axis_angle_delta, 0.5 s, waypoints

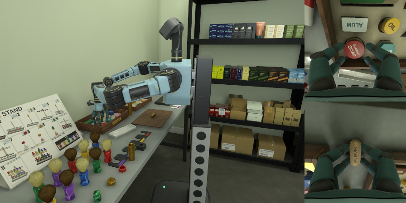R 580 -222 22, -1 -4 -100, -13 -99 4, 21, tips 18 -18 130, 19 19 131, -19 19 131, -19 -18 131. L 510 118 56, -1 0 -100, -22 -97 0, 47, tips 19 30 131, 19 -32 131, -19 -33 131, -19 31 131. Base. Camera -14 1208 553, 17 -94 -30, -98 -17 -1

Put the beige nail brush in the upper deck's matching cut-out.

right position: 0.0 0.0 0.5; gripper: 0.6; thumb: 0.0 1.0 -0.4; index: 0.0 -1.6 -0.6; middle: 0.0 -1.6 -0.6; ring: 0.0 1.5 -0.5
left position: 5.6 2.4 3.2; rotation: -0.01 -0.01 1.00 0.5; gripper: 3.7; thumb: 0.0 -0.4 0.0; index: 0.0 0.5 0.0; middle: 0.0 0.6 0.0; ring: 0.0 -0.5 0.0
base: 0.0 0.0 0.0
